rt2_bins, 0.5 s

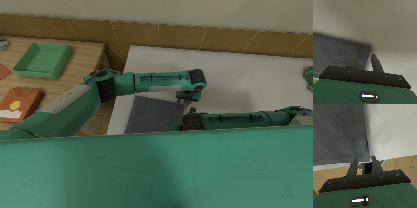R 264 -124 856, 2 8 -100, -22 -97 -8, 42. L 454 -169 858, 3 8 -100, -22 -97 -8, 42. Base. Head -3 63. Camera 118 -5 1524, 45 -2 -89, -5 -100 0

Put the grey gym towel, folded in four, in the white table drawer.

0 128 129 101 134 126 122 158 127 127 99 135 127 122 158 128 128 128 128 128
